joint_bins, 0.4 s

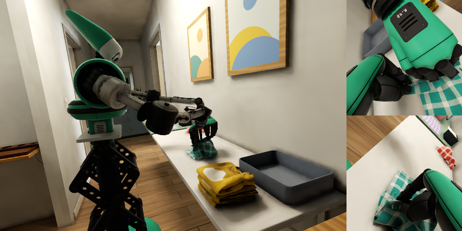R joints 55 41 -66 89 92 -64 -57, 457 -89 85, 0 -1 -100, -4 100 -1, 0, tips 15 36 124, 21 51 126, 9 51 127, -13 47 122, -27 49 109. L joints 73 7 -82 50 102 -57 -55, 550 -77 105, 0 0 -100, -6 100 0, 0, tips 16 -42 125, 22 -53 126, 4 -48 125, -12 -47 122, -27 -49 110. Torso joints 328. Base. Camera 102 -948 408, 27 95 -16, 95 -29 -9

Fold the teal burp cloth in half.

128 117 121 123 122 135 133 0 128 128 128 128 128 128 128 128 128 128 128 128 128 128 128 121 144 130 140 127 129 122 0 128 128 128 128 128 128 128 128 128 128 128 128 128 128 128 128 128 128 128
